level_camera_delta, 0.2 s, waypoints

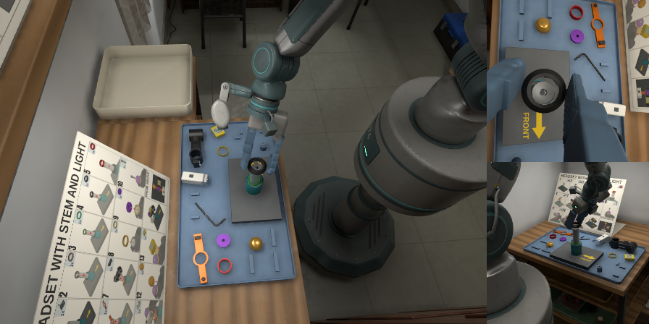R 32 632 340, -20 83 -52, -98 -11 19, 47. Camera 801, 3 88 48, 100 -3 0

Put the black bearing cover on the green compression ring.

R501513499501490500488
